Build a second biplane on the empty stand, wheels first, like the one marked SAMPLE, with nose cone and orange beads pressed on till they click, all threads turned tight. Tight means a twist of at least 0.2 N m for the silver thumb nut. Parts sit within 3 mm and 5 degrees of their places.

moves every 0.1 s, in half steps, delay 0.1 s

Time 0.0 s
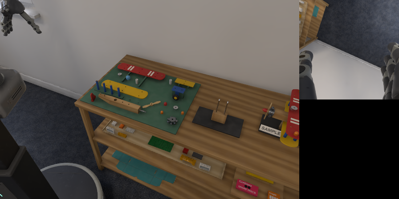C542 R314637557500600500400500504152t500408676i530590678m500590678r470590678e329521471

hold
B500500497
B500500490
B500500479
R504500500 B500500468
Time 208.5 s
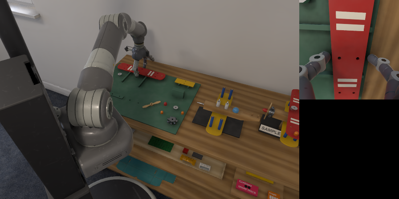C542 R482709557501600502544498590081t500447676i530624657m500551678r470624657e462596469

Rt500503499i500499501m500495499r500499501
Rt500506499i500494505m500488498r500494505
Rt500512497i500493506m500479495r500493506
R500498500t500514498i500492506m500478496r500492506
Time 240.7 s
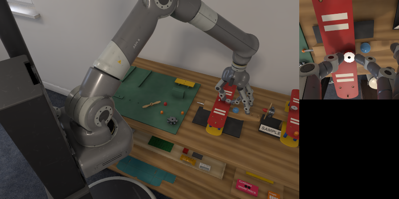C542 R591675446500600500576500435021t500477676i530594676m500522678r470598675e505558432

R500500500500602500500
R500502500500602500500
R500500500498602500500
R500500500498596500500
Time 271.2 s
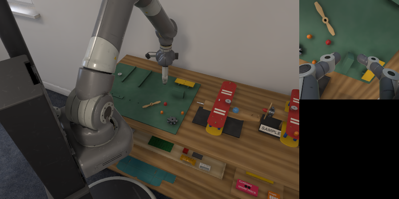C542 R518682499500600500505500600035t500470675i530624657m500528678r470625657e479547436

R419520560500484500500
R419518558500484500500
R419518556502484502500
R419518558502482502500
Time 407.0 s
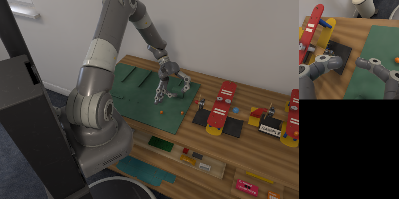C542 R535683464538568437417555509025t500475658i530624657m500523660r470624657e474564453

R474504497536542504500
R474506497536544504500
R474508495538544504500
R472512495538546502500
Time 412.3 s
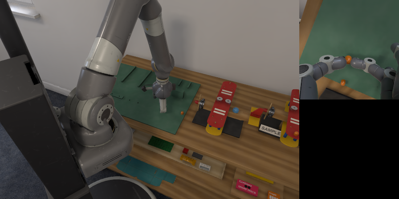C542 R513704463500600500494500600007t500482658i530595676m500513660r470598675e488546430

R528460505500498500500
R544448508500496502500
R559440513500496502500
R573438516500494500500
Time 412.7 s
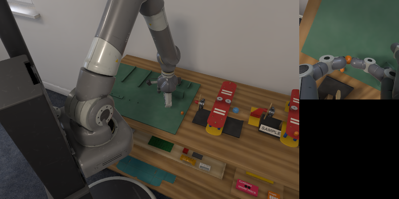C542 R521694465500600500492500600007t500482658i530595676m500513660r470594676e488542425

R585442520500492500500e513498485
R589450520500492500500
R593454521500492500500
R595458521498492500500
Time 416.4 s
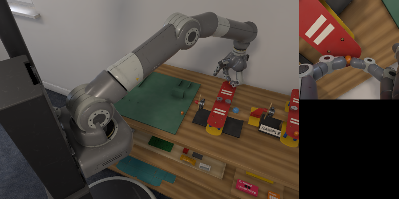C542 R603679483500600500468500595007t500482658i530598675m500512660r470597675e526582428

R500518500
hold
R498520500
hold
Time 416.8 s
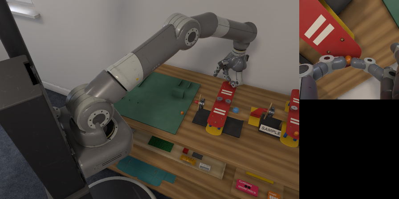C542 R603680483501600501468500595007t500483658i530595676m500513660r470595676e526582428

hold
R500516498
R500512498
R498510498
R500506498
R500502500
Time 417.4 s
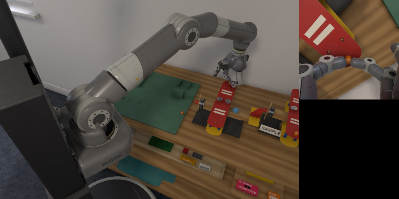C542 R603680483501600500468500595007t500483658i530595676m500512660r470595676e526582428

R500498500
R500496500
hold
R500496500
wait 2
Rt500507496m500488493
Rt500500499m500499500
R500496500t500498500m500501500
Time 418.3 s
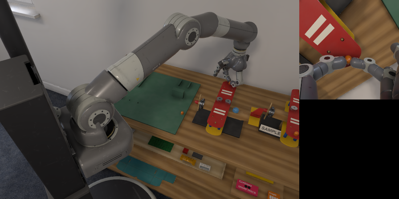C542 R603679483500600500468500595006t500483658i530595676m500512660r470595676e526582428

Rt500497500m500503500
Rt500496500m500504500
Rt500493500i500508496m500508500r500508496
Rt500496500i500519490r500518490
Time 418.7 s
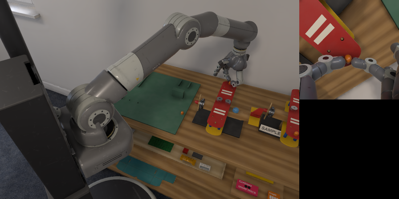C542 R603679483500600500468500595011t500480658i530595676m500515660r470595676e526581428

Ri500520489r500520488
Ri500519488r500519487
Ri500513490r500512491
R500498500r500508494
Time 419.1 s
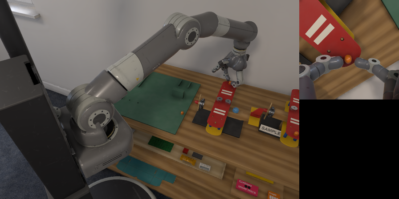C542 R603679483500600500468500595022t500476658i530617663m500521660r470617663e526581428

R500494500i500505496r500505496
R496486498i500504496r500504497
R486478495498498500500
R470470491498492500500i500502498
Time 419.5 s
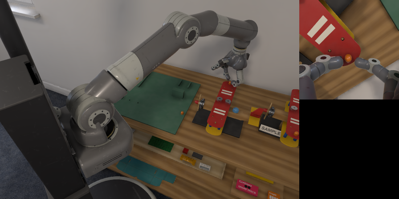C542 R602677483500600500468500595022t500476658i530623658m500521660r470624657e526580428

R453466484500488500500
R433468477500484500500t500499500m500502500
R419474470500480500500
R409482470500478502500
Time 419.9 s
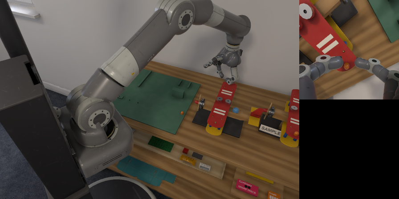C542 R593671479501600500460500592022t500476658i530625657m500521660r470625657e519566424

R405488467500478502500t500499500e445428473
R407496467498478502500e447438475
R407506469498478502500
R411518468500480502500
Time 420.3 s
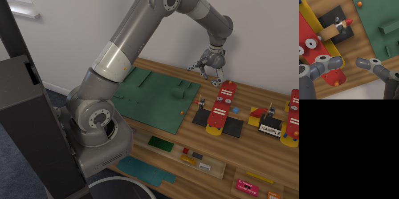C542 R570668472501600500443500582025t500475658i530625657m500523660r470625657e507549417

R413530468500480502500
R421544472498480502500
R431560479498482502500
R445572481500486500500
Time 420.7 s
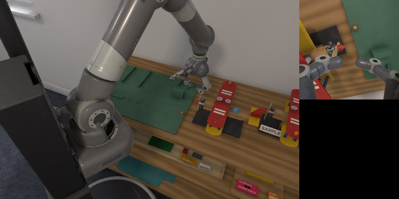C542 R551677465500600500431500572025t500475658i530625657m500523660r470625657e500541413

R455582484500490500500
R467582488500494502500
R480576493500496500500
R488562495
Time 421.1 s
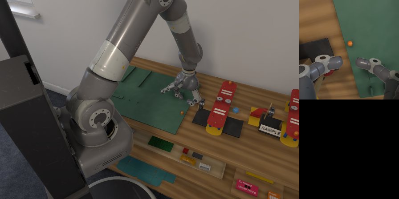C542 R543692462500600500426500567025t500475658i530625657m500523660r470625657e503545417

R494542498502498500500
R498522500
hold
R500500500500500500500
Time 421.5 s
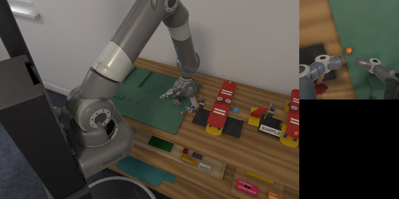C542 R541703462500600500425500566025t500475658i530625657m500523660r470625657e506550420

R500500500
hold
R500502498
R500506498
R500514500
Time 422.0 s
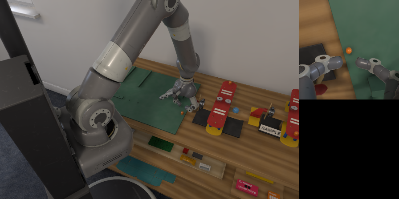C542 R541703462500600500425500566025t500475658i530625657m500523660r470625657e507551420

R500522500
R498528500
R498530500
R500528500
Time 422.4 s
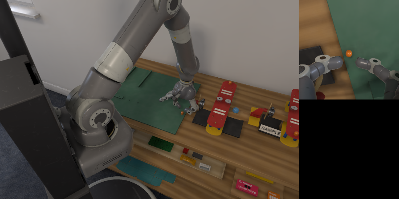C542 R541708462500600500425500566025t500475658i530625657m500523660r470625657e509554422

R500524500
R498516500
R500508500
R500504498
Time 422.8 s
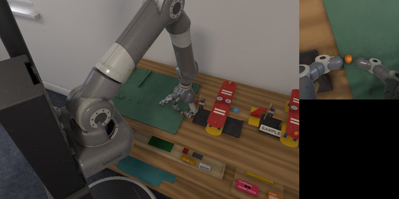C542 R541713462500600500425500566025t500475658i530625657m500523660r470625657e511557425

hold
hold
Rt500505500m500495500
hold
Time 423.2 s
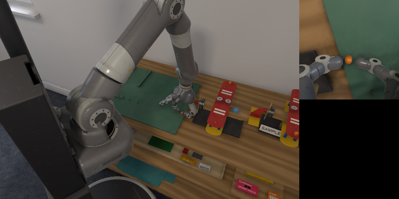C542 R541713461500600500425500566025t500475658i530625657m500523660r470625657e511557425

Rt500505500m500495500
Rt500504500m500494500
Rt500503500m500495500
Rt500503500m500495500
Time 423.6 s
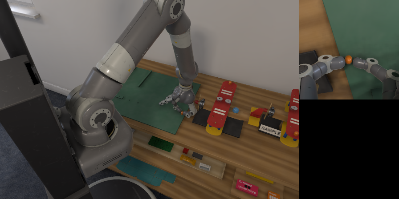C542 R541713461500600500425500566013t500480658i530625657m500517660r470625657e511557425

Rt500503500m500494500
Rt500499499m500499499
Rt500501499i500498502m500497498r500498502
Rt500503498i500493506m500494496r500493506
Rt500503498m500495497
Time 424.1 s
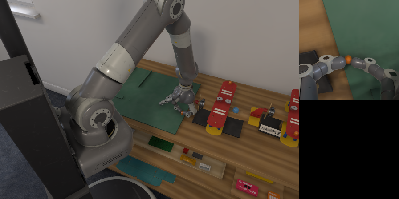C542 R541713462500600500425500566009t500481658i530625657m500514661r470625657e511557425

R500498500t500504498i500493506m500494497r500492506
R500494500i500492506r500492506
R500486500i500492506r500492506
R500478500i500492506r500492505
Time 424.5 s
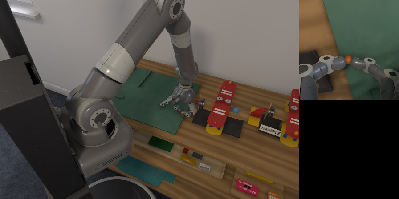C542 R541713462500600500425500566008t500482658i530617664m500513660r470616664e511557425

R500472500i500492505r500492505e484482495
R500470500i500492505r500492505
R500474500r500492505
R500482500i500494503r500492505
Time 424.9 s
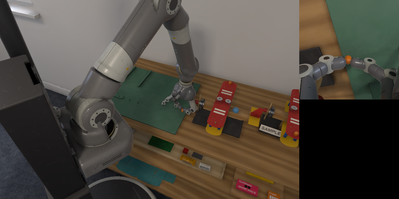C542 R541707461500600500425500566008t500482658i530606671m500513660r470606670e508553423

R500490500
Ri500495502
Ri500495502r500499500
hold
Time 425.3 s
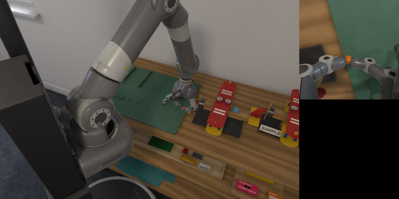C542 R541705461500600500425500566008t500482658i530599674m500513660r470598675e507551422

Ri500496502
R504492492500502500500r500498501
R511482483
R520468467500504500500
R528456453500508500500
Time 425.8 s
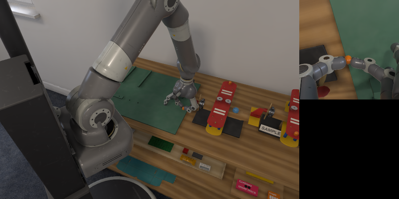C542 R542703460500600500426500567008t500482658i530595676m500513660r470597676e506550420

R535442444500510500500
R539436436500510500500
R541436430500510502500
R544436428498512502500
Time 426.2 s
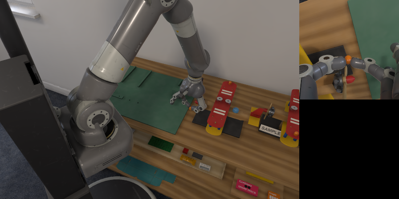C542 R549691448501600501430500572008t500482658i530595676m500513660r470596676e504542408

R544438428498512500500
R544444428500512500500
R546454426500512500500
R546464426498512500500
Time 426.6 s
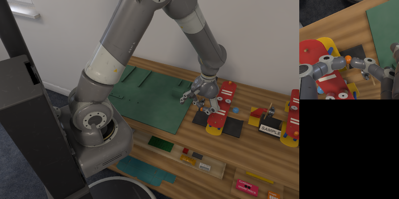C542 R559677431500600501437500578008t500482658i530595676m500513660r470596676e500536396

R539480434498510502500
R533496448498508502500
R522508465500506500500
R513512481
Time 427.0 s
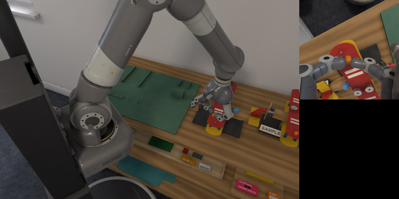C542 R567672417500600500443500582008t500482658i530595676m500513660r470596676e501535390

R504508490498502500500
hold
hold
R500500500500500498500
